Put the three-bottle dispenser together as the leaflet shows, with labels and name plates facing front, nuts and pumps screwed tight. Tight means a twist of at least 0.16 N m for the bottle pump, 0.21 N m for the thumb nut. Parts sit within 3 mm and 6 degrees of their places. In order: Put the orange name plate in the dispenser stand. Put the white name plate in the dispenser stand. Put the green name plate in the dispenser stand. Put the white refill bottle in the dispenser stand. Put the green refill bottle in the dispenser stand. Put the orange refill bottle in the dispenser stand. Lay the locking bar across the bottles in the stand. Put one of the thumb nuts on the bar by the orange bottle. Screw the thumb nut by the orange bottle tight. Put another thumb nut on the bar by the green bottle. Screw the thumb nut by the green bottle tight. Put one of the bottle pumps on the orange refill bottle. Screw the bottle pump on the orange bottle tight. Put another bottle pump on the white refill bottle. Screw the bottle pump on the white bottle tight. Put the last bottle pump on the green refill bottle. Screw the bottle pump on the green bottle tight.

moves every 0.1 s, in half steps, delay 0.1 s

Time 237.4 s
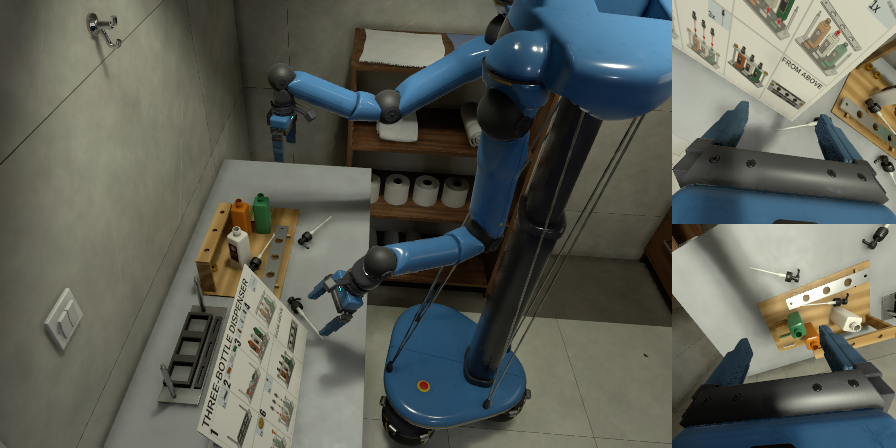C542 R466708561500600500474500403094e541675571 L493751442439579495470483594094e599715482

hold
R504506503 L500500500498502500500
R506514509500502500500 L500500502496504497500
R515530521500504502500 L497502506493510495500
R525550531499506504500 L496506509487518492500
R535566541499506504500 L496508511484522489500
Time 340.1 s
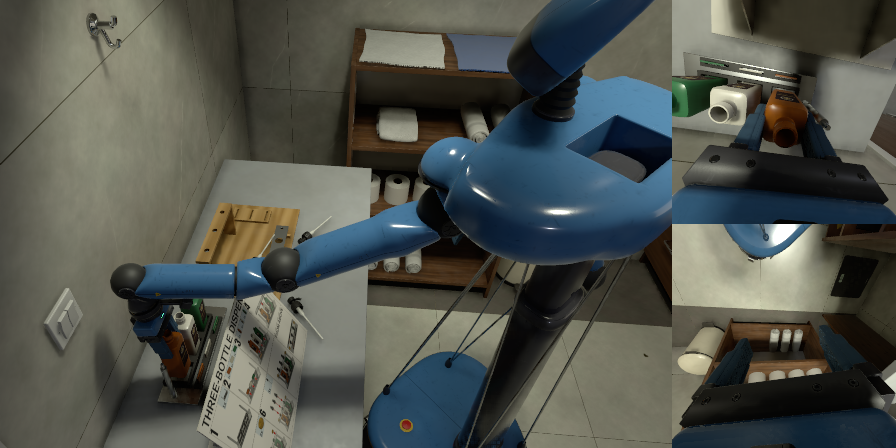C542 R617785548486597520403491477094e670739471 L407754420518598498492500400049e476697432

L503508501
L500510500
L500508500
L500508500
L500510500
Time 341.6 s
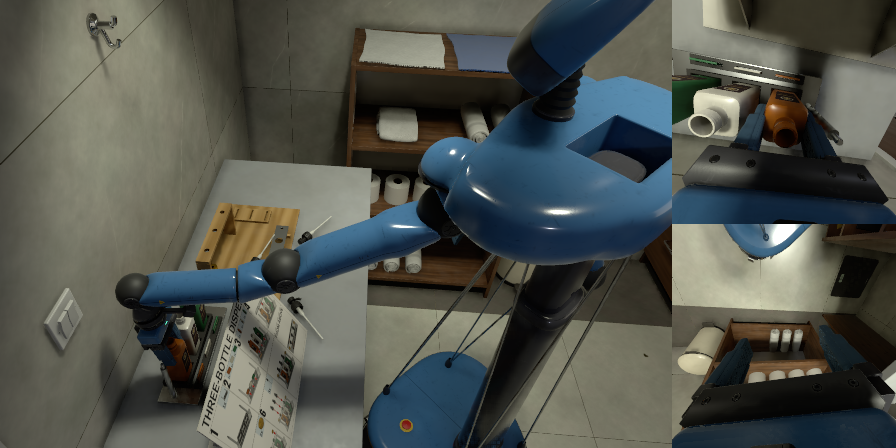C542 R617785548486597520403491477094e670739471 L407762420517599499493500400049e476698431

L500504500500500500511
hold
hold
hold
hold
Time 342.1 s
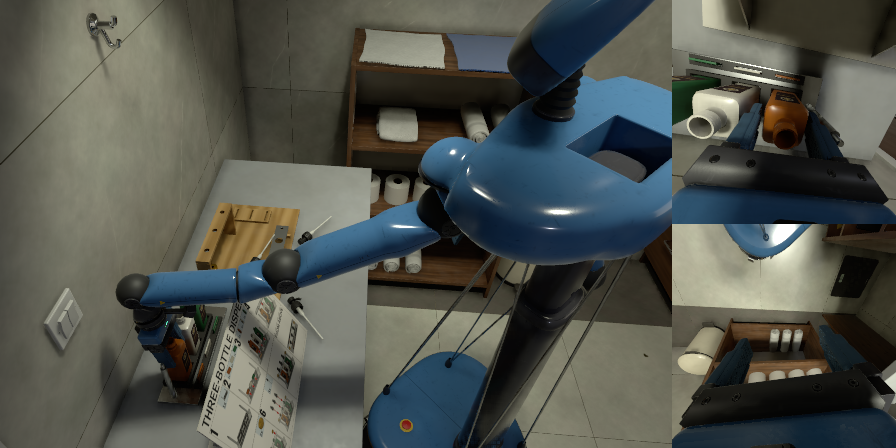C542 R617785547486597520403491477094e670739471 L407762420517599499493500400060e476698431

hold
R501498502 L502496499
R501490502e498490501 L500490500e497486499
R500478500e500476500 L500478500e497470499
R500464500e502462499 L500462500e498460501
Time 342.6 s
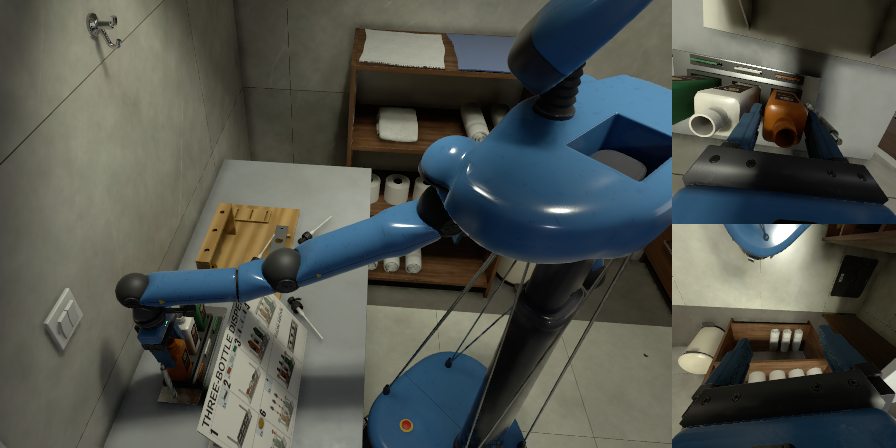C542 R617783548486597520403491478094e670738471 L407760420517599499493500400060e476698431

R500452500e501458502 L503452501e500458500
R500444500e499458503 L503442501e500456500
R502448499e500458500 L500448500e500456500
R500458500e500458500 L500458500e497456499
R500458500e500458500 L500458500e500456500
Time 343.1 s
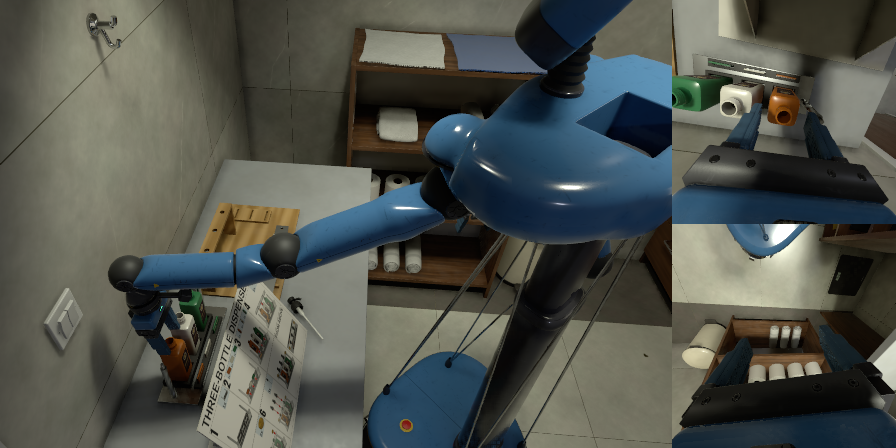C542 R617771548486597520403491477094e670727471 L407748420517599499493500400060e476686431

R500458500e500458500 L500458500e500456500
R500458500e500458500 L500458500e500456500
R500460500e500458500 L502460499e500456500
R500470500e502456499 L502468499e497454499
R500484500e501472497 L502484499e497472499
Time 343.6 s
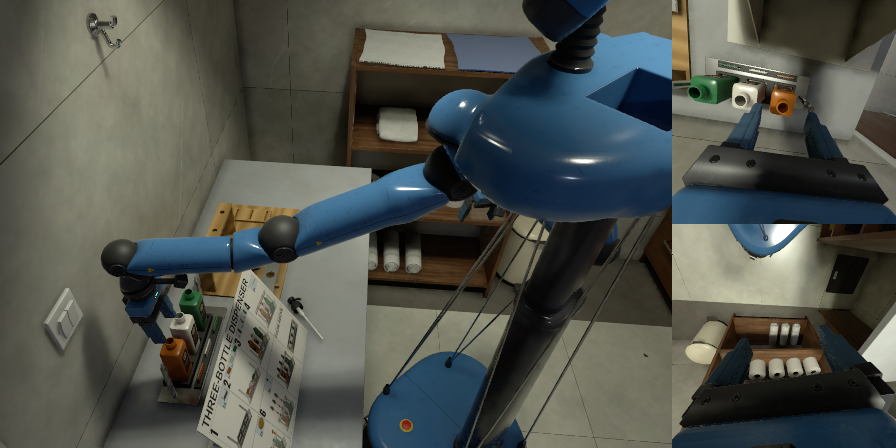C542 R617760548486597520403491477094e670715471 L407737420517599499493500400060e476674431

Re499492498 Le498490501
L501500502
R500498500
hold
L500498500
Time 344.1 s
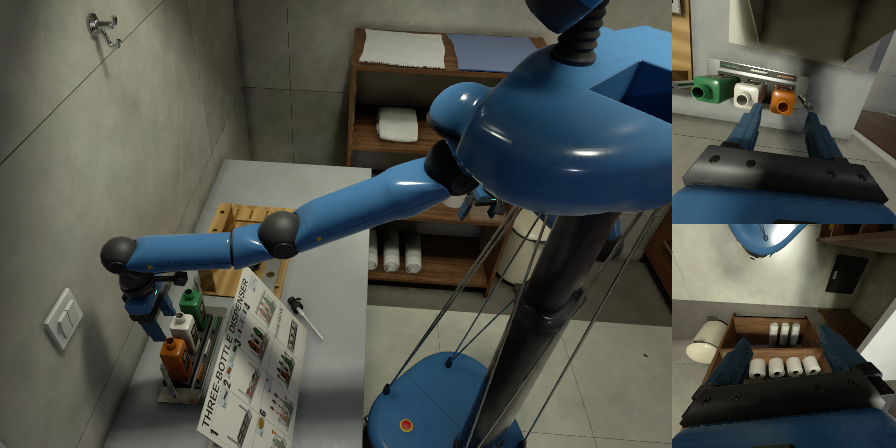C542 R617758548486597520403491477094e670711471 L407735420517599499493500400060e476671431

L503498505
L507500514500502500500
L511504528501506506500
L517506541501510513500
L521508550501514517497
L525508559501518522500
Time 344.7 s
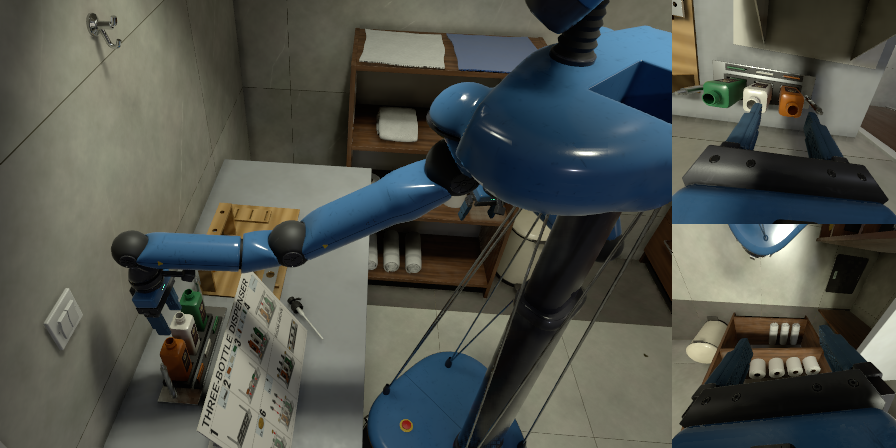C542 R617758548486597520403491477094e670711471 L409735426512599499489500401060e482682435

L528508564501522526500
L529508566502522528500
L528508564501524526493
L525508563501524526500
L523508564501524526500
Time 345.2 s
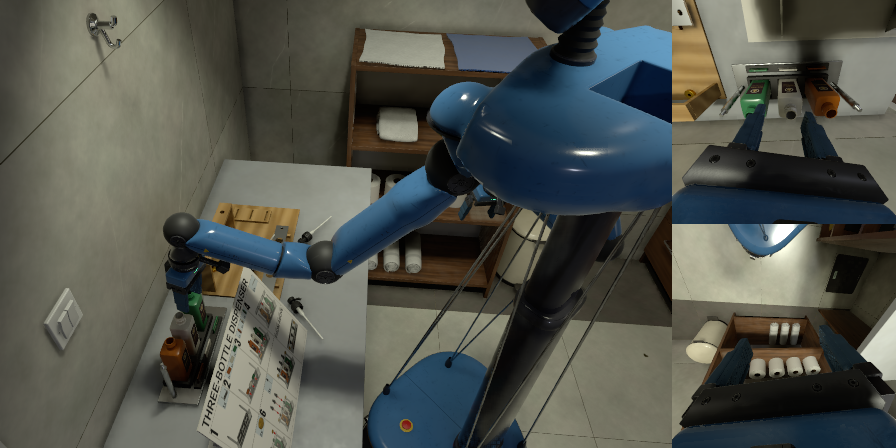C542 R617758548486597520403491477094e670711471 L416737443487599499469495405050e500704443

L526508565500526524500
L528508564499528522500
L529508566499528521500
L530508570498530519500
L531508572496532515500
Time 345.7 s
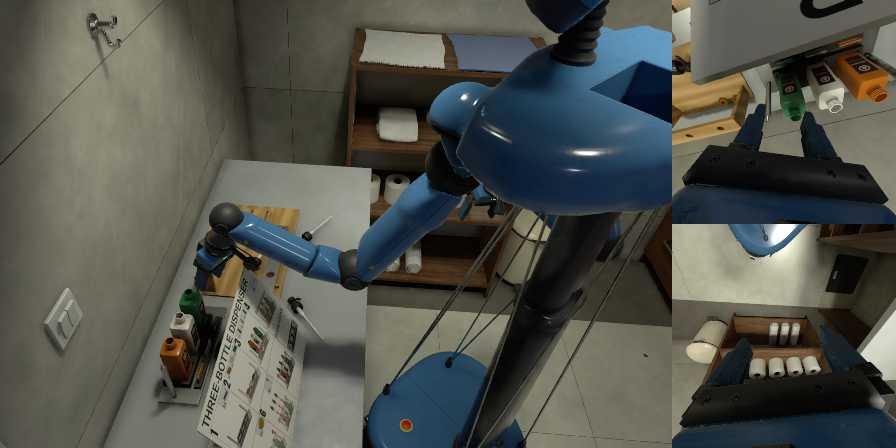C542 R617758548486597520403491477094e670711471 L424740461466594505448485416050e517715449

L533508571496532511500
L534510572496532506500
L537512573495532503500
L538512573493534499500
L538512573491534495500
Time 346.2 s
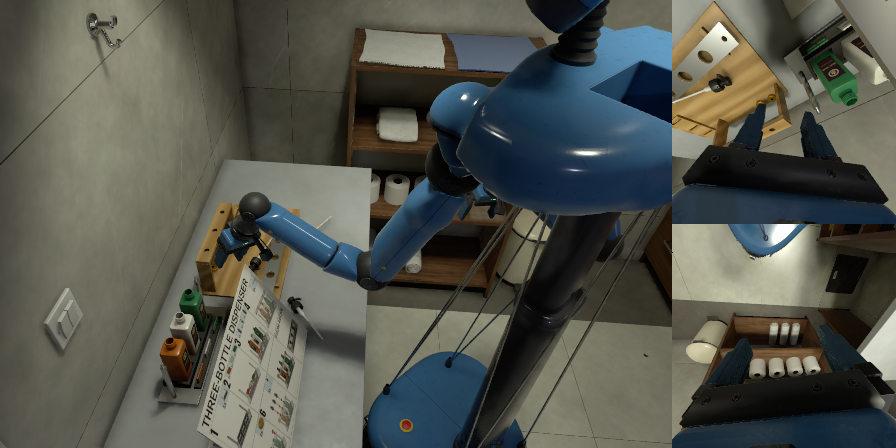C542 R617758548486597520403491477094e670711471 L432742479460591512429477434050e527720453

L537512571491532491500
R500500500 L537514569490530489500
L538520566490530487500
L539524564489530485500
L538528562489530485500
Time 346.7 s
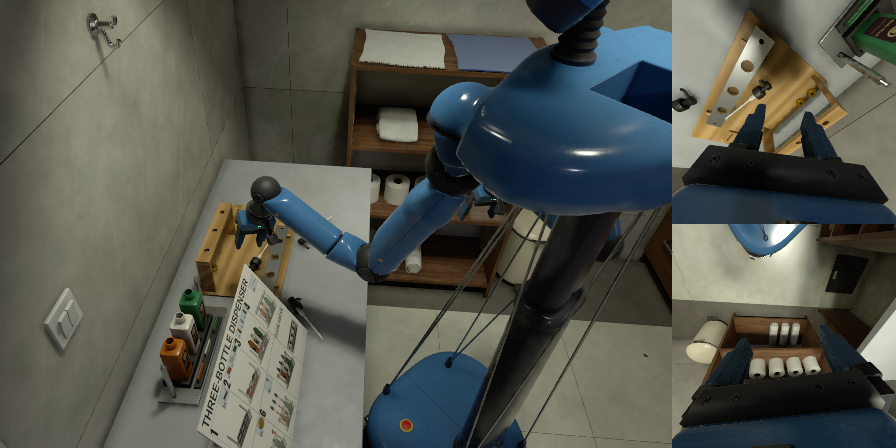C542 R617758548486597520403491477094e670711471 L443747501472595514409478464050e527719459

L537532560489530485500
L535540556488528484500
L533550553488526484500
L528562546488526484500
L522566534489524485500
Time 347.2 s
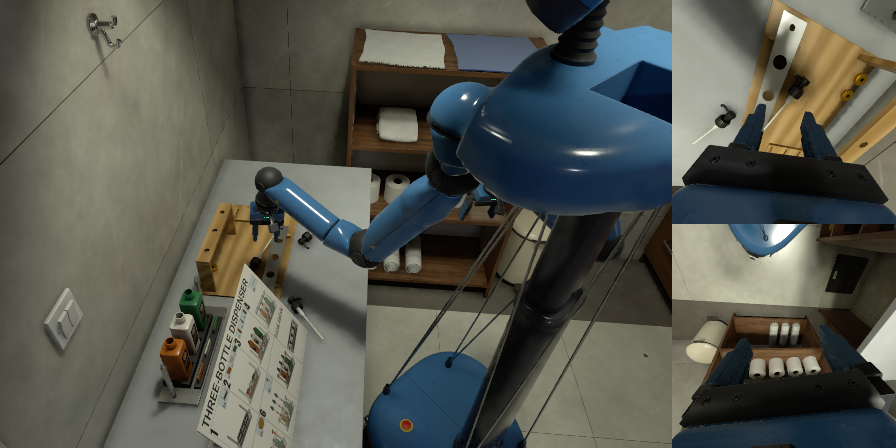C542 R617758548486597520403491477094e670711471 L453758517490599508401490492050e524715468

L516562519490520489500
L509550509492514493500
L504534505496508495500
L503518501
L502508499
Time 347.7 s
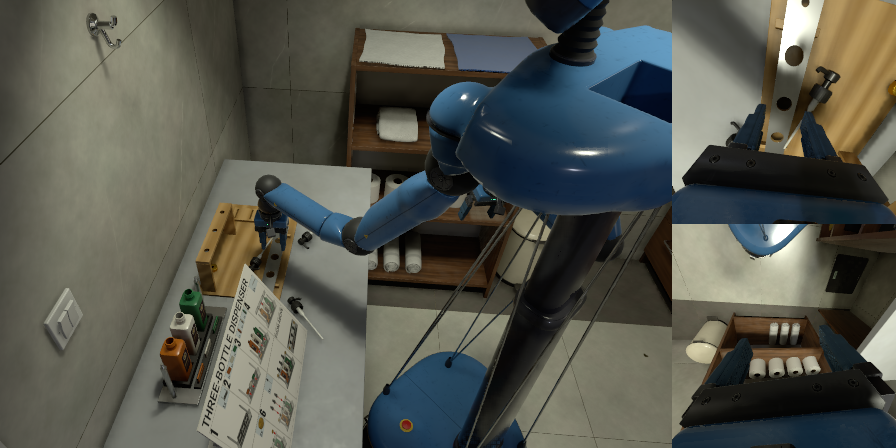C542 R617758548486597520403491477094e670711471 L457773523500600500400500509050e520711474

hold
hold
hold
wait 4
L500506500
L500516500
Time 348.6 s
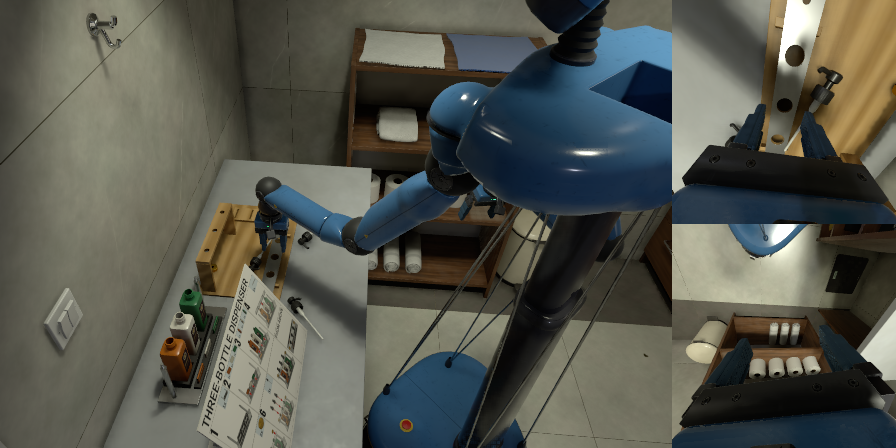C542 R617758548486597520403491477094e670711471 L457774523500600500400500509050e520711473

L500528500
L500536500
L500536500
L500528500
L498518501
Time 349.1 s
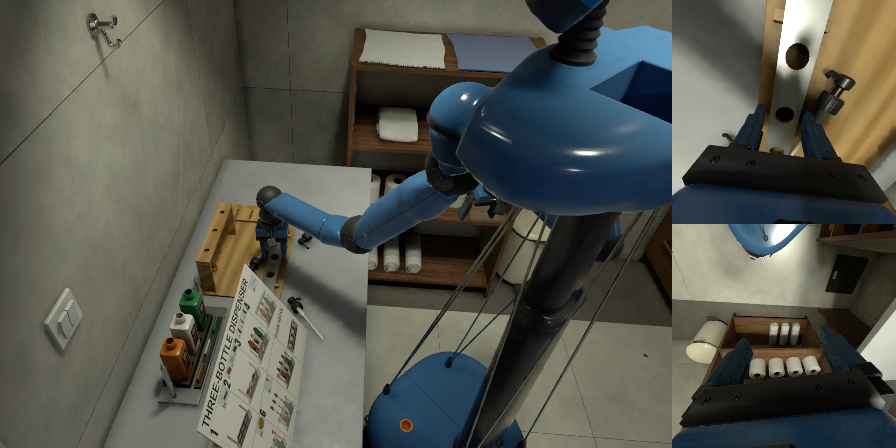C542 R617758548486597520403491477094e670711471 L457783523500600500400500509050e519711474

L500510500
L500504500
hold
hold
L500500500500500500479
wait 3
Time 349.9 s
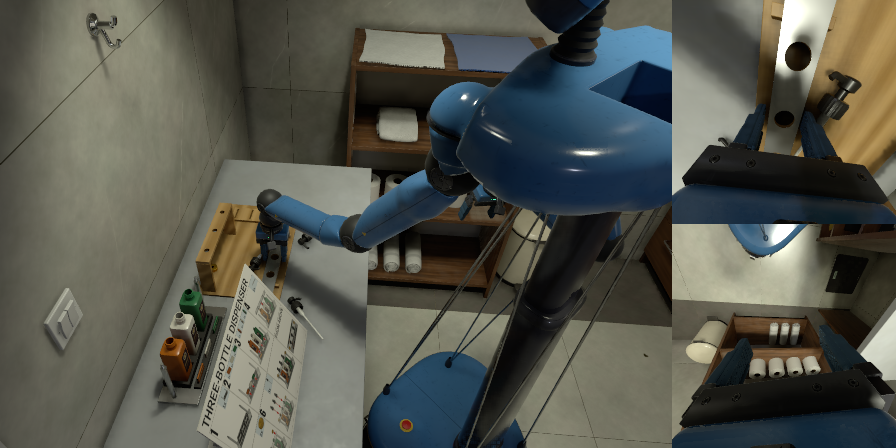C542 R617758548486597520403491477094e670711471 L457785523500600500400500509050e519710475

hold
hold
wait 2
L513496499
L523490498
L525466497
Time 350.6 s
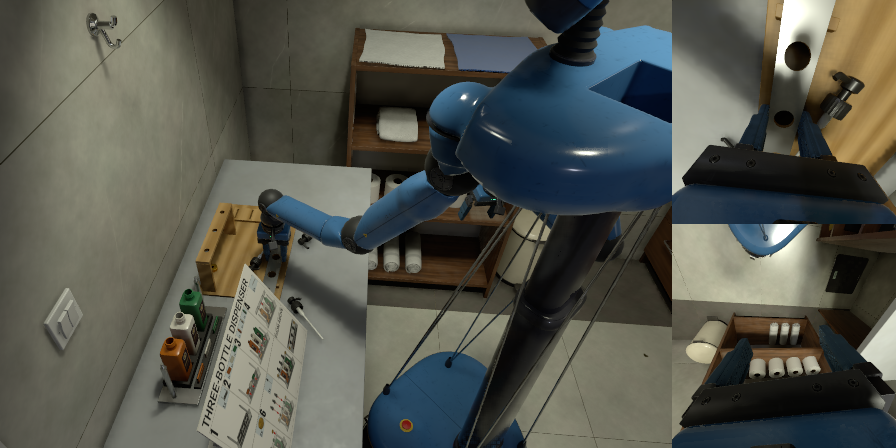C542 R617758548486597520403491477094e670711471 L458785523500600500400500509042e520711474

L525436497
L519412498
L506400493
L484410470
L464428446
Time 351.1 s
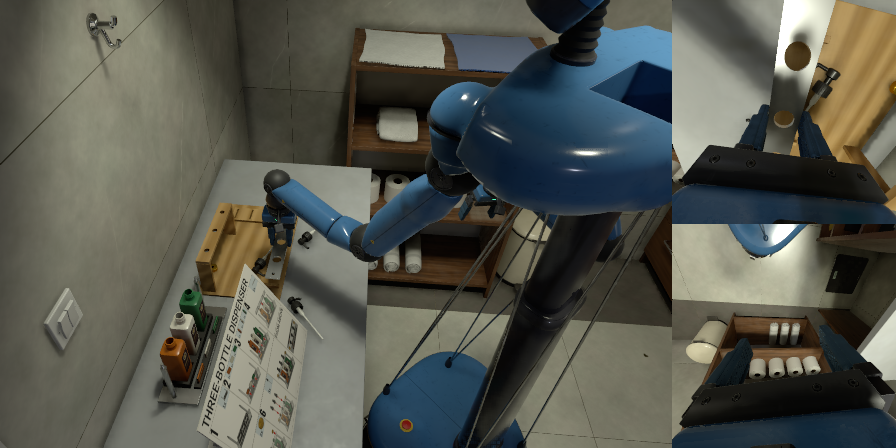C542 R617758548486597520403491477094e670711471 L463764521500600501400500509042e525714471

L450450426
L441464417
L440474413
L441476413498498501500
L441480413
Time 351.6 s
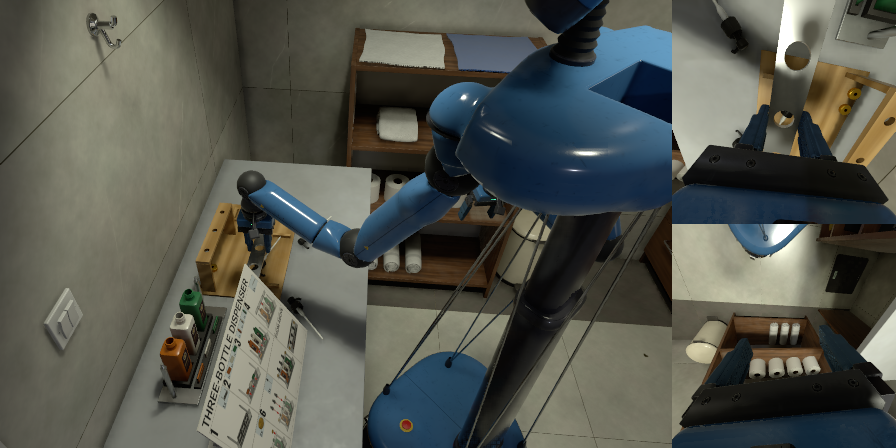C542 R617758548486597520403491477094e670711471 L448753499501600501400501509042e518713465

L441484413
L441486413
L441486413
L441486413
L441486413
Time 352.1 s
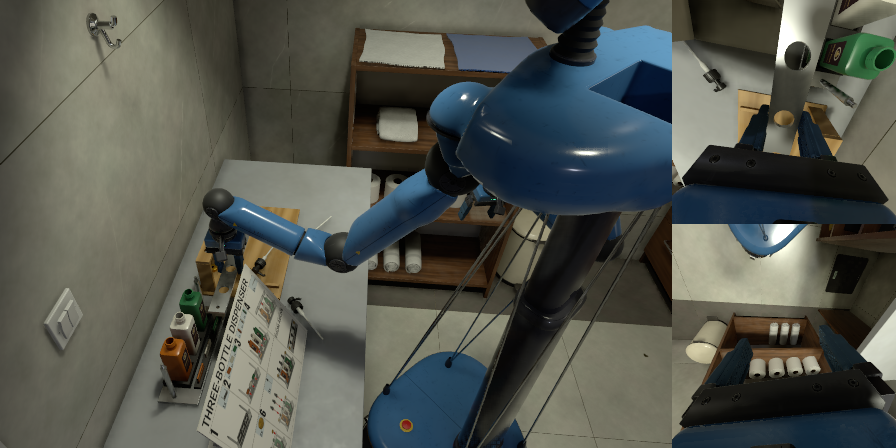C542 R617758548486597520403491477094e670711471 L432749475501600500400501508042e508709457

L440486413
L439486412
L441488413
L442490414
L451494428
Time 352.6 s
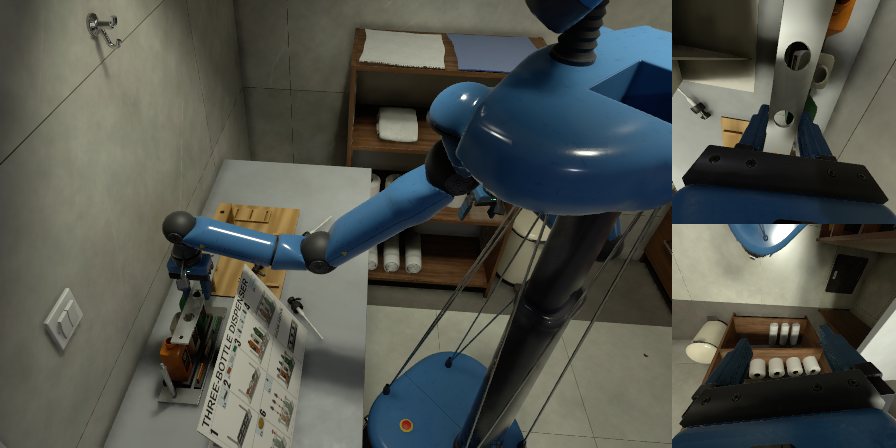C542 R617758548486597520403491477094e670711471 L417746453501600500400501508042e495700447

L462496443501498502500
L477500464
L487504482
L495504494498500501500
hold
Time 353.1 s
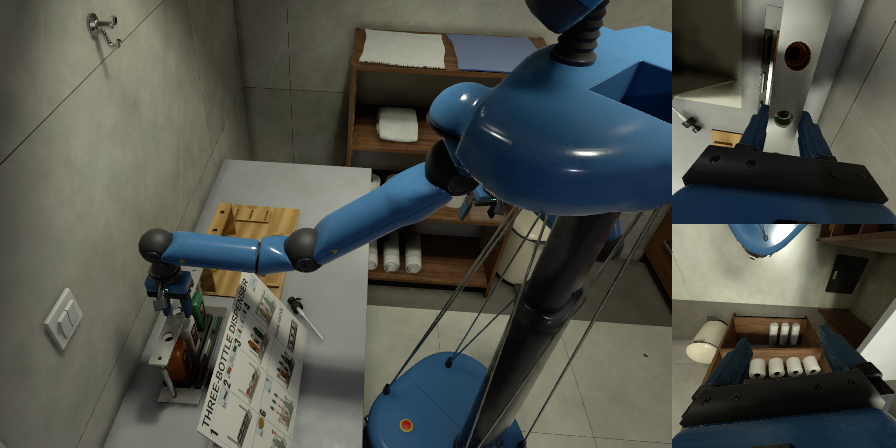C542 R617758548486597520403491477094e670711471 L408747439500600500400500508042e488691441

hold
L502498499
hold
hold
hold
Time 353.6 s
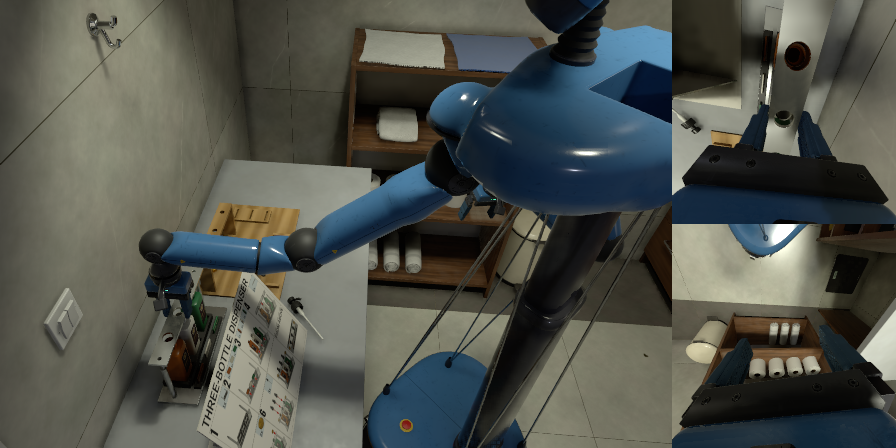C542 R617758548486597520403491477094e670711471 L408747439500600500400500508042e488691441

hold
L500500500
L500504500
L500506500
L500508500
L502508499
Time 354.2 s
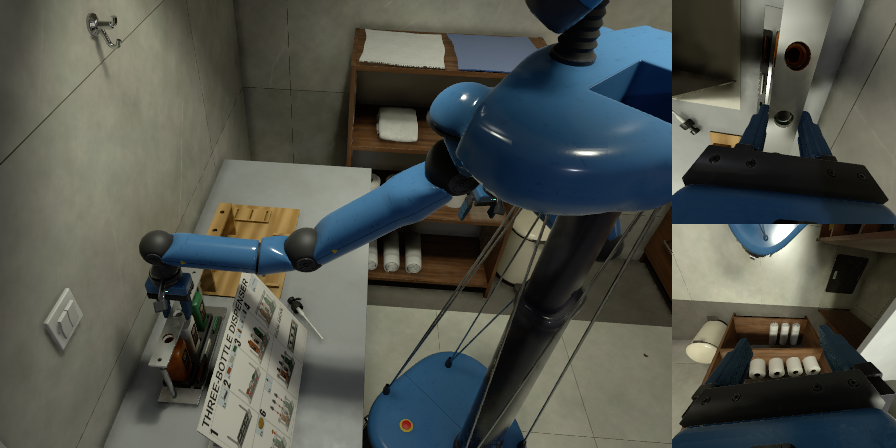C542 R617758548486597520403491477094e670711471 L408748439500600500400500508042e488691441

L502508499
L500510500
L500510500
L500508500
L501508502
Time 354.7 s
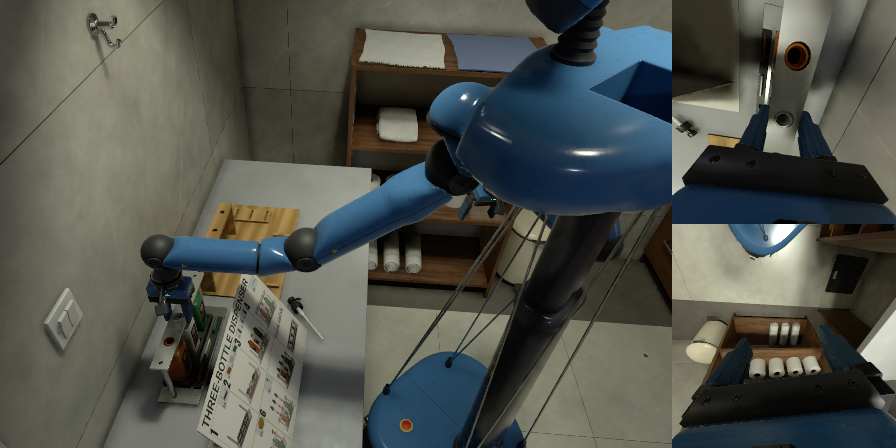C542 R617758548486597520403491477094e670711471 L408751439500600500400500508042e488691441

L500508500
L500508500
L500508500
L502508499
L502504499
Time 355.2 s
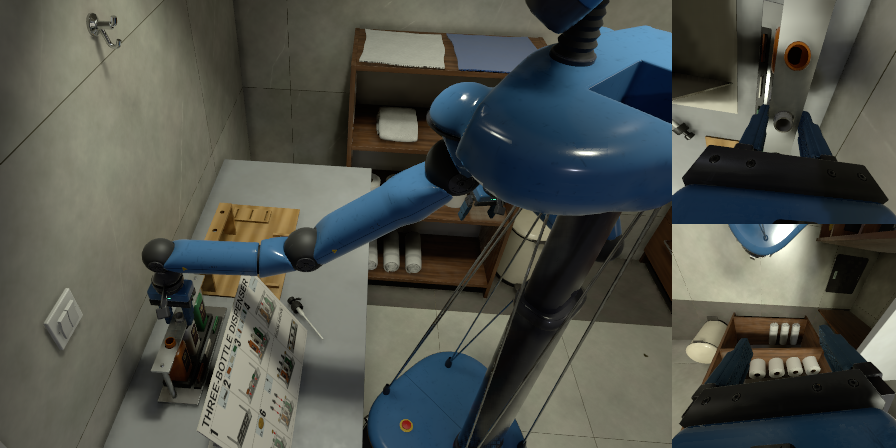C542 R617758548486597520403491477094e670711471 L408754439500600500400500508042e487691441

L500502500
L500502500
hold
L500502500500500500510
hold
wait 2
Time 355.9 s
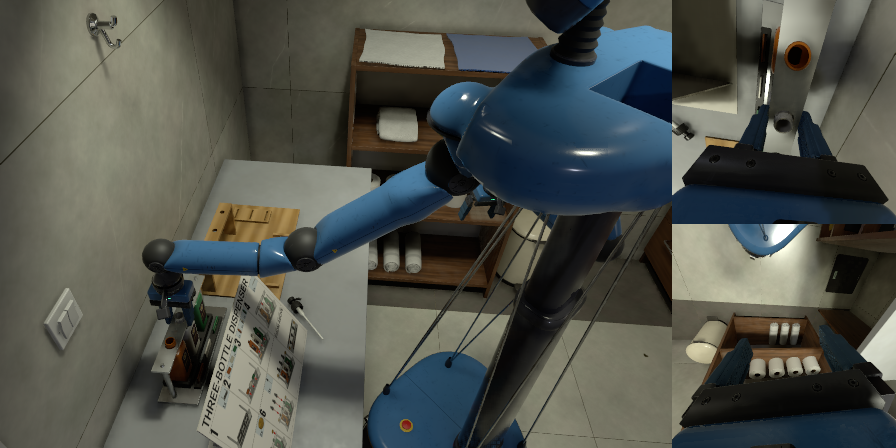C542 R617758548486597520403491477094e670711471 L408754439500600500400500508042e487691441

hold
hold
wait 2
L501490502
L503478505501502502500
L506470526501510511500
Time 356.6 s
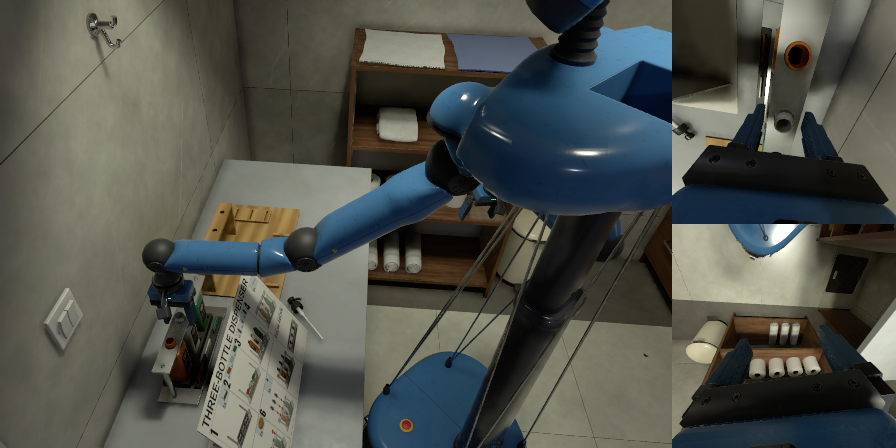C542 R617758548486597520403491477094e670711471 L408754439500600500400500508052e488691441

L512468550500518524495
L520478572500526533500
L525490587498532538490
L526500594497538537500
L526506594496544533500
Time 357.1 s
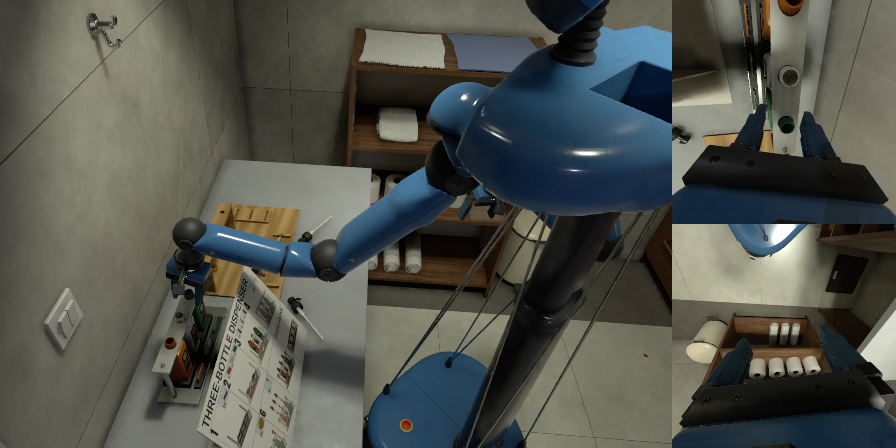C542 R617758548486597520403491477094e670711471 L411747454477597502406477527042e503707447

L528512593493548528500
L530514592492548521500
L532516593491550513500
L534518592488552508500
L534520592486550507500
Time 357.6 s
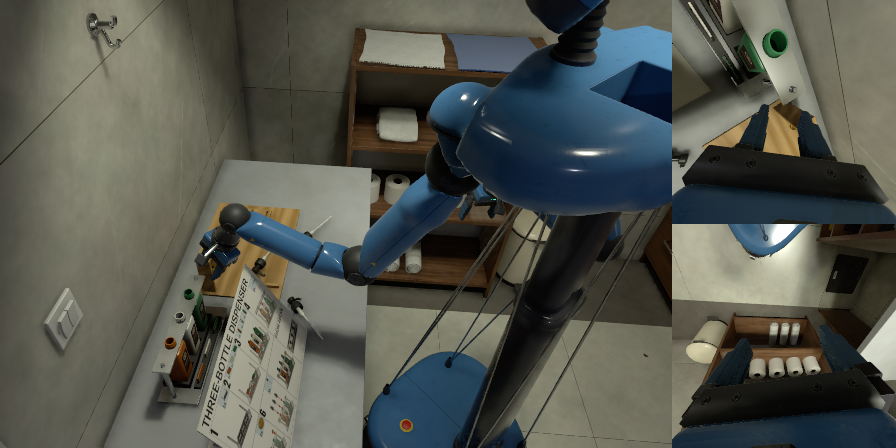C542 R617758548486597520403491477094e670711471 L419750480458590511435462565042e519716453

L533522590484550508500
L533524589482548513500
L530528583480544518500
L521544568477538526500
L506558550473534532500
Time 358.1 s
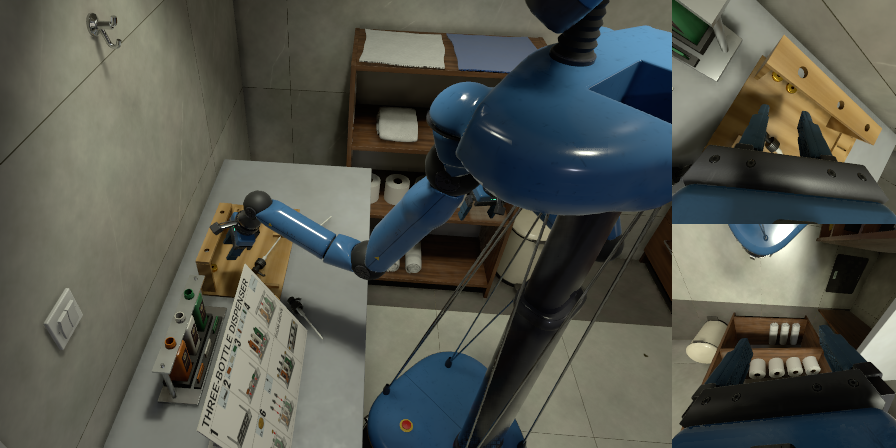C542 R617758548486597520403491477094e670711471 L428757504454588515476471593042e526718460

L477566526471526538500
L449566508473520541500
L444556502479516536500
L450540501485510529500
L465526501490506520500
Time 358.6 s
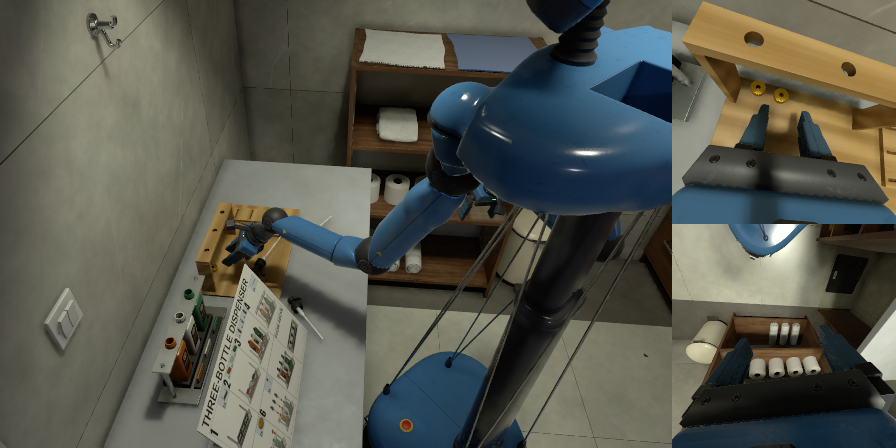C542 R617758548486597520403491477094e670711471 L421774512430571508506494600042e527718464

L478514501496502511500
L488504499500500504500
hold
hold
hold
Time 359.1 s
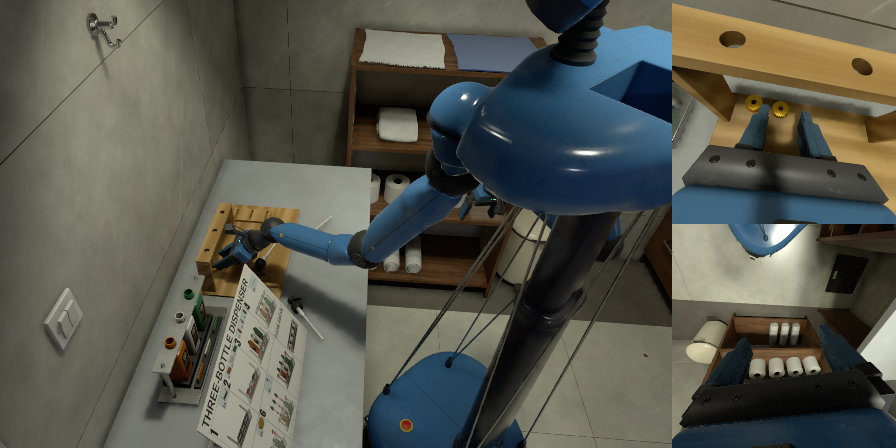C542 R617758548486597520403491477094e670711471 L415778512424564507509500600042e524715466

hold
L496504497
L489510496
L479518497
L471524496
L472524497500498500500
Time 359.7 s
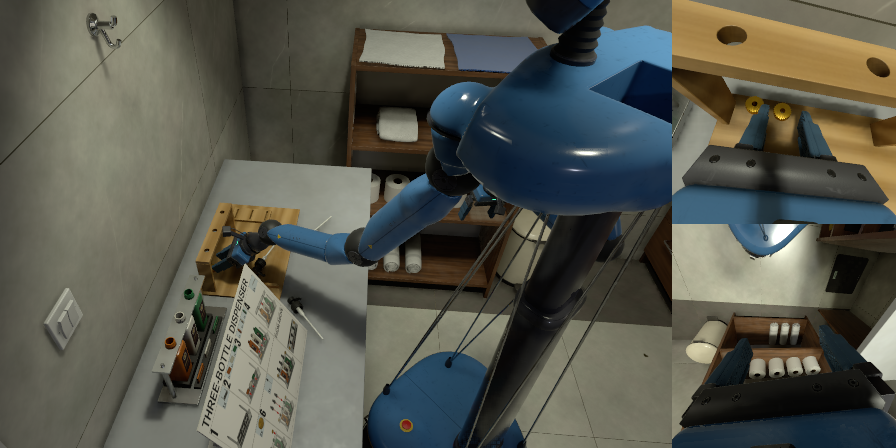C542 R617758548486597520403491477094e670711471 L413780512424564507509500600042e520714467

L478518501
L487512501
L492506502
hold
hold
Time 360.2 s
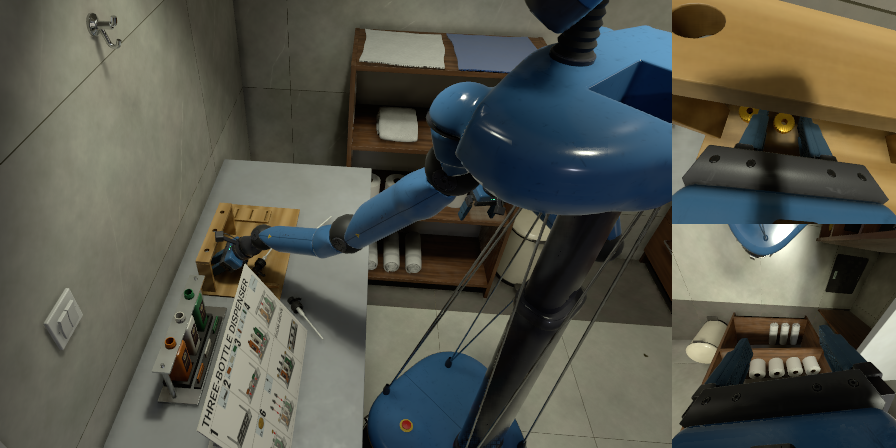C542 R617758548486597520403491477094e670711471 L408785512424564507508500600042e512707472

hold
L500500500500500500473
hold
hold
hold
hold
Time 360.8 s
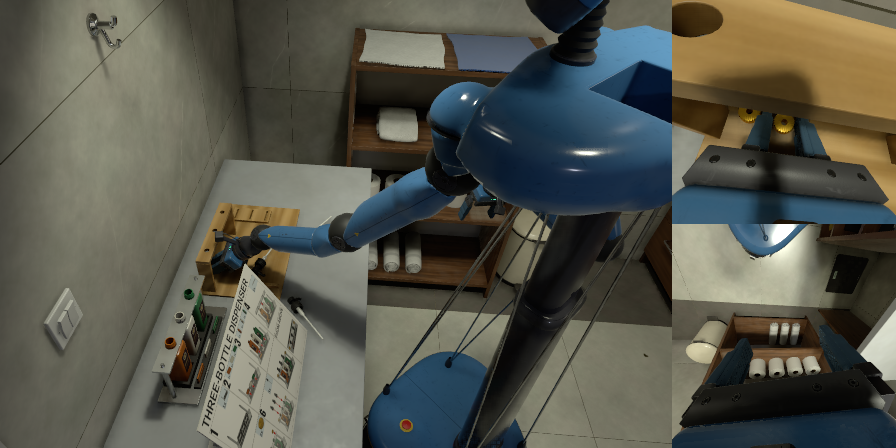C542 R617758548486597520403491477094e670711471 L407785512424564507508500600027e511707472

hold
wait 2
L504490498
L513478499
L531466496500494500500
L549452492498488501500
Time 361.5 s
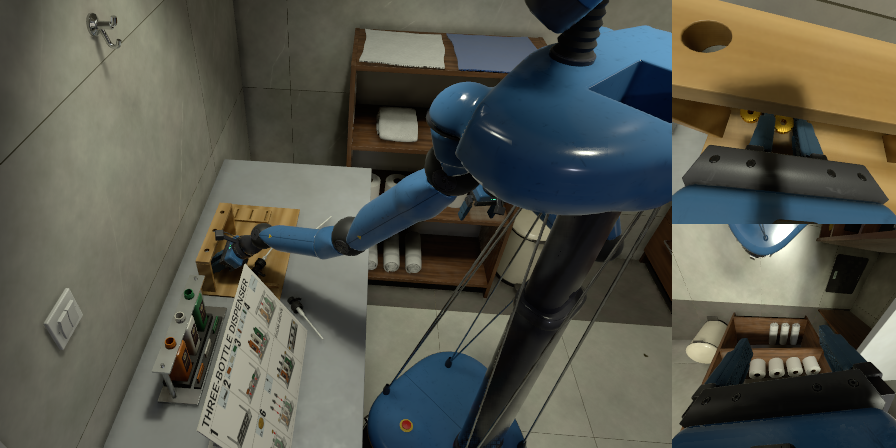C542 R617758548486597520403491477094e670711471 L409783511424564507508500600027e515710470

L561440489498482501500
L563432488500476500500
L553424491500472500500
L535418490500472500500
L517416485498470501500
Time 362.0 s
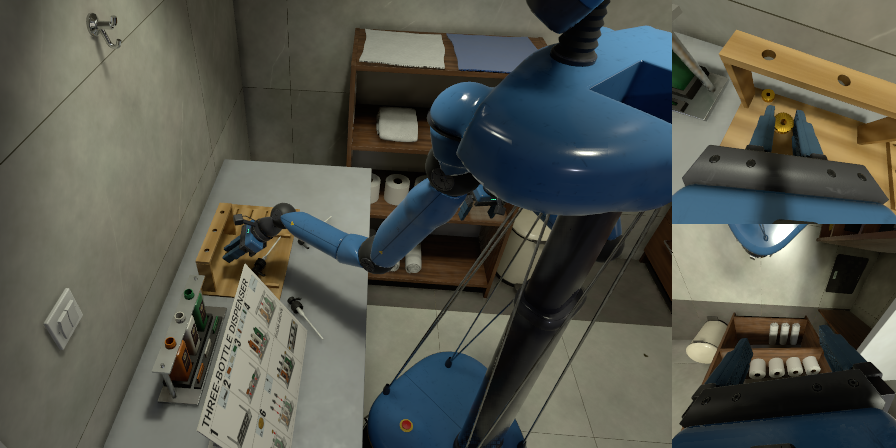C542 R617758548486597520403491477094e670711471 L424766509424565493490500600027e531719465

L504418476498470501500
L492432455500468500500
L484450432500468500500
L480466419498468501500
L481476416498468501500
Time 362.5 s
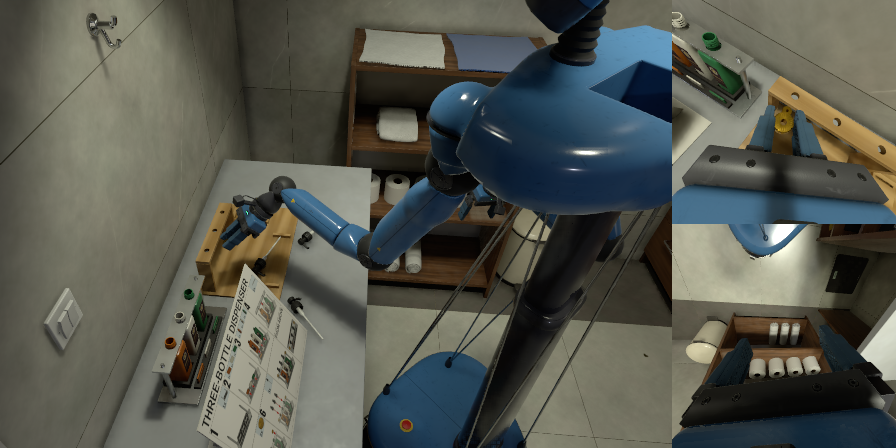C542 R617758548486597520403491477094e670711471 L425747499429565472463500593027e529718466

L481484416500468500500
L481488416500468500500
L483492415500468500500
L483494417498470501500
L483496415498470501500
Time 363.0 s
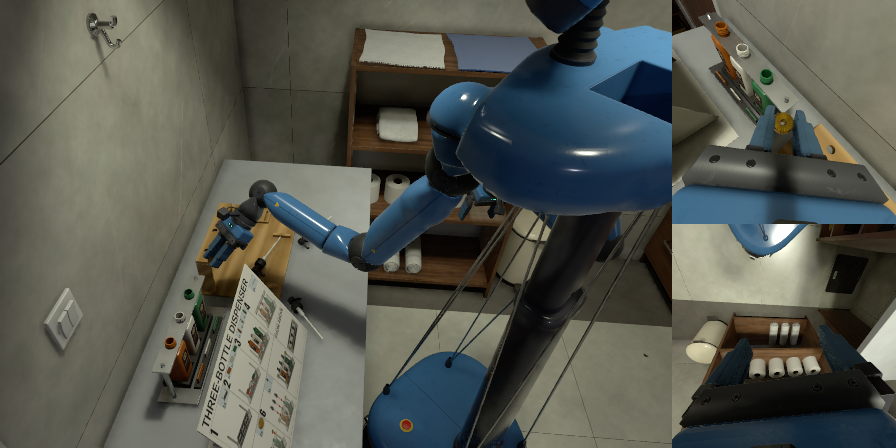C542 R617758548486597520403491477094e670711471 L420742476441565452437500578027e523716464

L484498415500468500500
L483498417500468500500
L483500417500470500500
L483498417500470500500
L485498416500470500500
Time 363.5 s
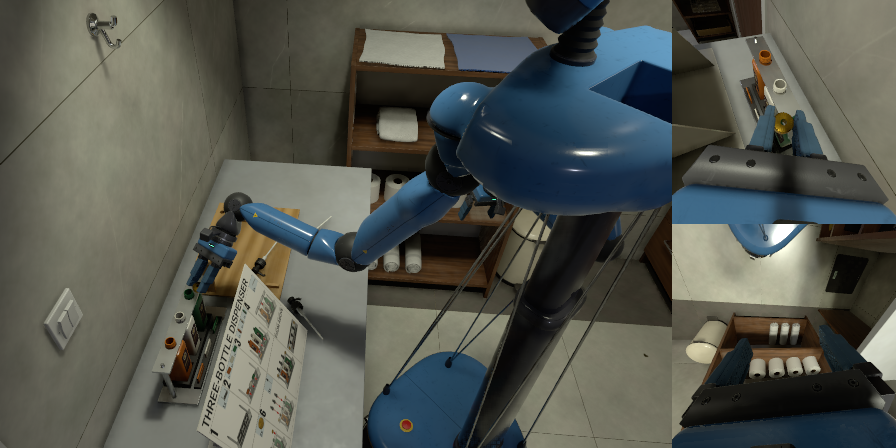C542 R617758548486597520403491477094e670711471 L415742452457564436417500556027e514712460

L484498415500470500500
L484500413500470500500
L483500411498472501500
L481500412498474501500
L481502412500474500500
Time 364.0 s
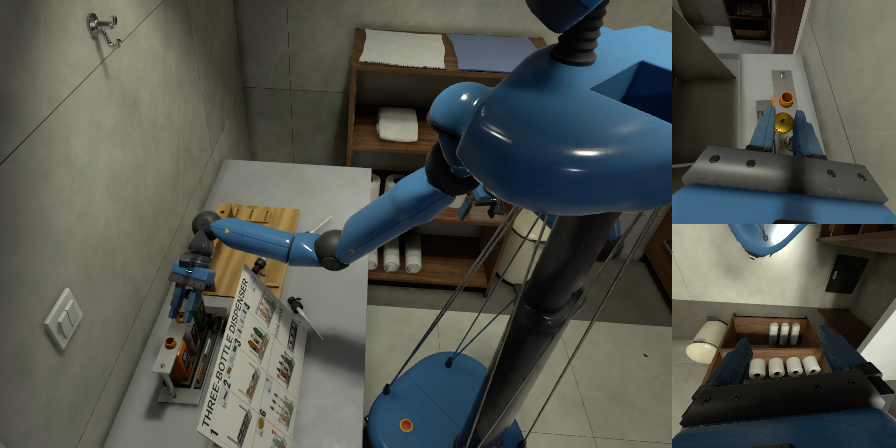C542 R617758548486597520403491477094e670711471 L411742428477564427405500530027e502705455

L481504412500476500500
L484504424501480502500
L487506440501486502500
L493508461500492500500
L497508479500496500500
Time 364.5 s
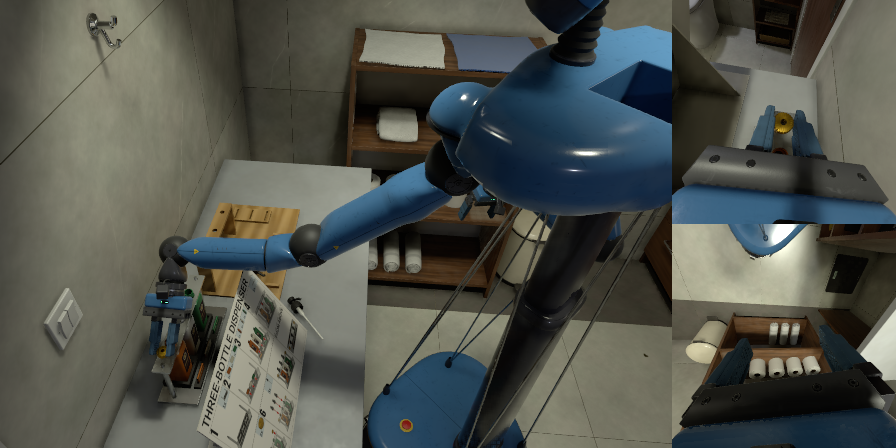C542 R617758548486597520403491477094e670711471 L406744406493564424400500509027e489693447

L499504494
hold
hold
hold
hold
L500502500
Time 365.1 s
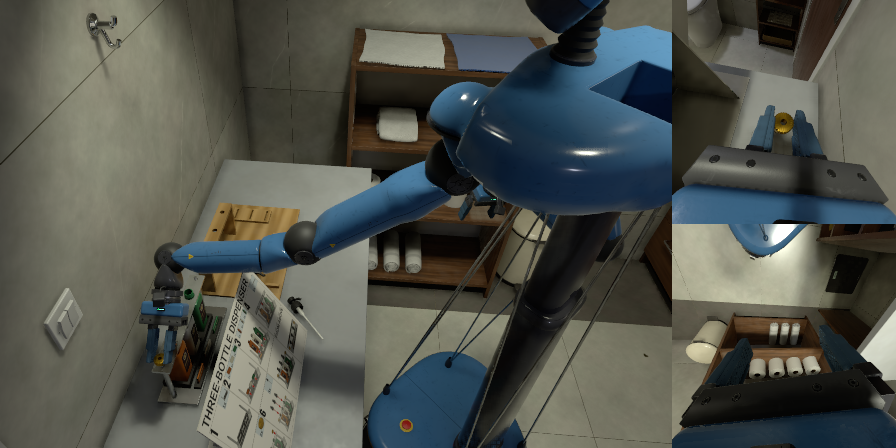C542 R617758548486597520403491477094e670711471 L405745403494564423400500507027e487690445

L498504501502500499500
L498506501
L500508500
L500508500
L500506500
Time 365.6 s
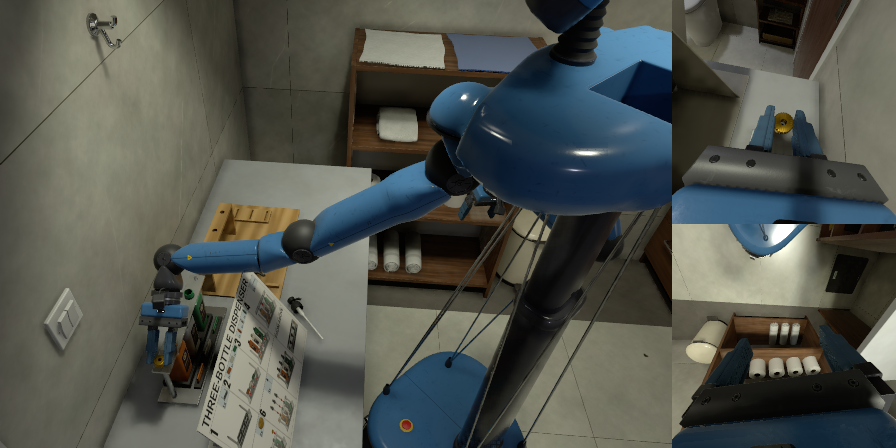C542 R617758548486597520403491477094e670711471 L405747403495565424400500507027e486689445

L500506500
L500508500
L500506500
hold
hold
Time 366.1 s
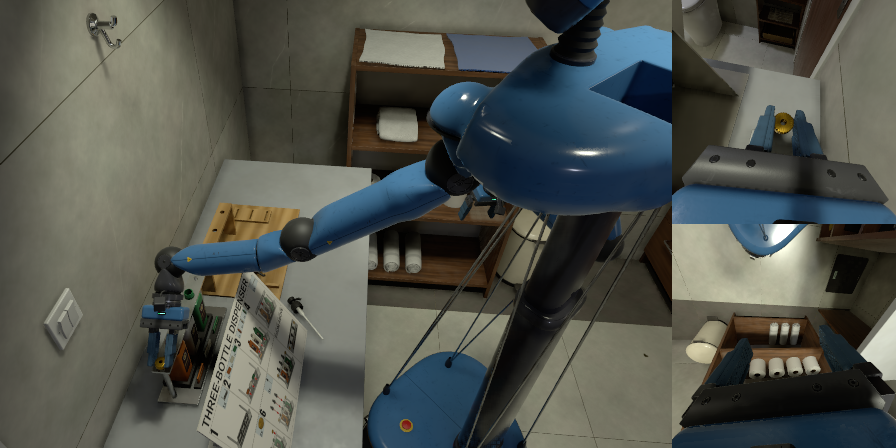C542 R617758548486597520403491477094e670711471 L405749403494565424400500507027e485688445

L500502500500500500513
hold
hold
hold
hold
hold
